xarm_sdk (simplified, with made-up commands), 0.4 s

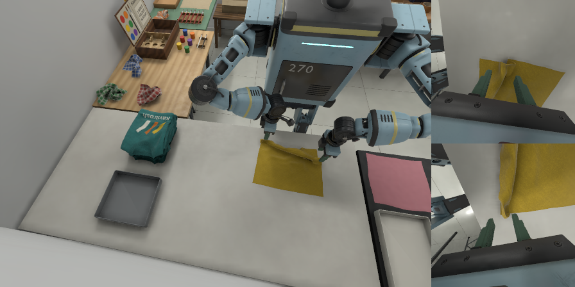R 229 -131 874, 1 -1 -100, 100 0 1, 38. L 301 126 871, -1 -1 -100, 100 1 -1, 48. Base. Camera 837 -239 1741, -50 -13 -86, -19 98 -3
right.set_servo_cartesian([229.2, -130.6, 873.6, 179.4, 0.5, 89.7])
right.set_gripper_position(292)
left.set_servo_cartesian([301.0, 125.6, 871.3, -179.6, 0.8, 90.4])
left.set_gripper_position(371)
base.move(0.0, 0.0, 0.0)

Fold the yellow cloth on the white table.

right.set_servo_cartesian([277.1, -131.9, 903.5, 179.2, 0.5, 89.8])
left.set_servo_cartesian([326.6, 127.0, 900.6, -179.7, 0.8, 90.4])
left.set_gripper_position(348)
base.move(-0.1, 0.1, 0.0)
